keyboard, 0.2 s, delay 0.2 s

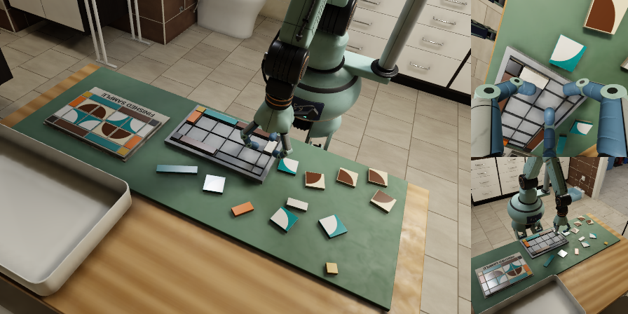R 138 608 621, 1 100 3, -41 3 -91, 45, tips 0 -31 132, 26 16 132, -26 15 132. Base. Camera 1516, 7 72 69, 100 -9 0

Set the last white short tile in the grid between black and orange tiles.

> d17 f3 s44
